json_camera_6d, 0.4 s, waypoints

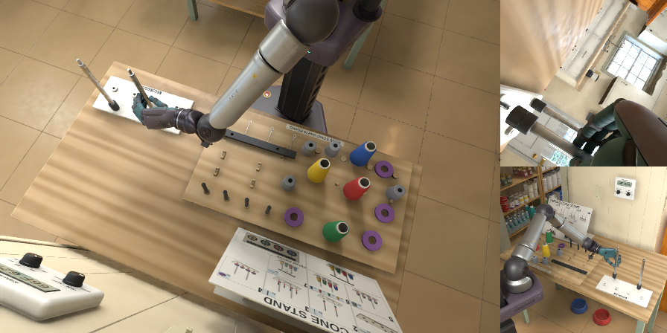R -300 -189 835, -51 -74 45, -85 50 -14, 9, tips 15 34 124, 22 58 126, 5 58 125, -12 58 121, -28 54 110. Base. Camera 871, 2 -34 -94
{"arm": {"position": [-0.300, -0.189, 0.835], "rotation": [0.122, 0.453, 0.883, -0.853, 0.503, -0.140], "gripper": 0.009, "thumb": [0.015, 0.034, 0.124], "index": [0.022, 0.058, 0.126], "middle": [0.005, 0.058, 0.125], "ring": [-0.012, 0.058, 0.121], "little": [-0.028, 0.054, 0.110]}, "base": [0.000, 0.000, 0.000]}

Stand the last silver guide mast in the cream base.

{"arm": {"position": [-0.302, -0.186, 0.838], "rotation": [0.094, 0.439, 0.893, -0.854, 0.497, -0.154], "gripper": 0.000, "thumb": [0.015, 0.049, 0.119], "index": [0.021, 0.047, 0.122], "middle": [0.005, 0.055, 0.124], "ring": [-0.012, 0.057, 0.121], "little": [-0.028, 0.054, 0.109]}, "base": [0.000, 0.000, 0.000]}
